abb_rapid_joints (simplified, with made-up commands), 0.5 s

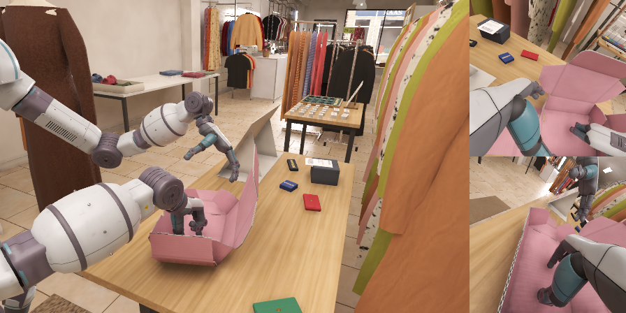R joints 80 34 -60 94 64 -59 -20, 772 -37 24, 12 -5 -99, 42 91 0, 33, tips 21 21 153, 21 94 155, 9 54 93. L joints 66 21 -10 91 53 -95 52, 811 154 160, -24 -73 -64, -88 -12 46, 119, tips 21 30 142, 30 -146 143, 5 -146 144. Torso joints 418. Base. Camera 885 -743 581, 0 92 -38, 100 1 4
T_ROB_R: MoveAbsJ [79.7,34.2,-60.0,93.9,63.7,-59.2,-19.6], v10, fine, tool0;
T_ROB_R: g_MoveTo 33.0;
T_ROB_R: Set_thumb [21.1,20.5,153.4];
T_ROB_R: Set_index [21.4,93.8,154.9];
T_ROB_R: Set_middle [8.8,54.1,92.7];
T_ROB_L: MoveAbsJ [65.8,21.0,-9.9,91.2,53.3,-94.7,52.4], v10, fine, tool0;
T_ROB_L: g_MoveTo 119.0;
T_ROB_L: Set_thumb [21.2,30.4,141.8];
T_ROB_L: Set_index [30.3,-145.8,143.0];
T_ROB_L: Set_middle [5.3,-146.2,143.9];
Set_torso [417.8];
Set_base [0.0,0.0,0.0];

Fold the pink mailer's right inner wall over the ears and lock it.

T_ROB_R: MoveAbsJ [79.2,34.0,-60.2,93.2,63.6,-58.6,-20.3], v20, fine, tool0;
T_ROB_R: g_MoveTo 31.0;
T_ROB_R: Set_thumb [22.0,23.5,153.2];
T_ROB_R: Set_index [21.4,94.9,154.7];
T_ROB_R: Set_middle [8.8,54.1,92.8];
T_ROB_L: MoveAbsJ [62.3,19.3,-11.6,94.0,50.5,-91.8,53.4], v100, fine, tool0;
T_ROB_L: Set_thumb [21.1,31.0,141.0];
T_ROB_L: Set_index [30.3,-146.6,142.6];
T_ROB_L: Set_middle [5.3,-146.1,144.0];
Set_base [0.1,0.0,0.0];
